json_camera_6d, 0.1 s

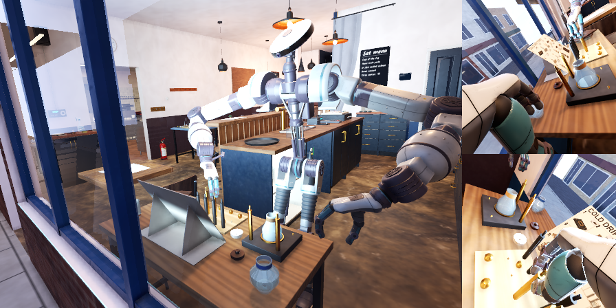R -90 208 1271, 6 98 17, 16 16 -97, 6, tips 21 44 153, 35 72 155, 8 69 154. L 338 260 786, -20 94 27, 96 25 -14, 68, tips 21 -14 153, 34 -102 155, 9 -102 154. Base. Camera 1338, -6 -97 -22
{"right": {"position": [-0.090, 0.208, 1.271], "rotation": [0.986, -0.087, 0.145, 0.158, 0.163, -0.974], "gripper": 0.006, "thumb": [0.021, 0.044, 0.153], "index": [0.035, 0.072, 0.155], "middle": [0.008, 0.069, 0.154]}, "left": {"position": [0.338, 0.260, 0.786], "rotation": [0.198, -0.231, 0.953, 0.959, 0.245, -0.140], "gripper": 0.068, "thumb": [0.021, -0.014, 0.153], "index": [0.034, -0.102, 0.155], "middle": [0.009, -0.102, 0.154]}, "base": [0.000, 0.000, 0.000]}

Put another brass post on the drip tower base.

{"right": {"position": [-0.090, 0.208, 1.271], "rotation": [0.986, -0.086, 0.145, 0.158, 0.163, -0.974], "gripper": 0.000, "thumb": [0.023, 0.057, 0.149], "index": [0.033, 0.063, 0.152], "middle": [0.008, 0.065, 0.152]}, "left": {"position": [0.338, 0.260, 0.786], "rotation": [0.198, -0.231, 0.953, 0.959, 0.245, -0.140], "gripper": 0.068, "thumb": [0.021, -0.014, 0.153], "index": [0.034, -0.102, 0.155], "middle": [0.009, -0.102, 0.154]}, "base": [0.000, 0.000, 0.000]}
